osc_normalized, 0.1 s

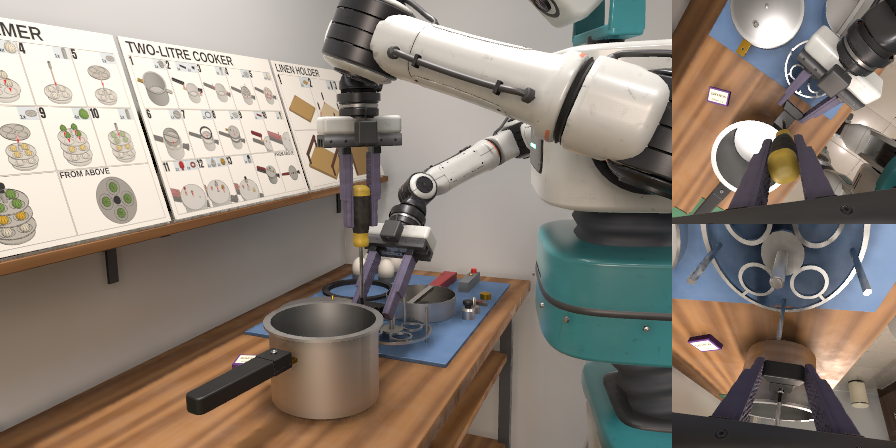R 395 -174 100, 22 67 -71, -95 31 0, 53. L 406 -140 262, 0 0 -100, -86 -51 0, 29. Base. Camera 194 789 412, 26 -95 -16, -97 -26 -3

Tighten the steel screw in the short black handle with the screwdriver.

[0.000, 0.000, 0.000, 0.000, 0.000, 0.000, 0.32, 0.000, 0.000, 0.000, -0.004, -0.001, -0.342, 1.00, 0.000, 0.000, 0.000]
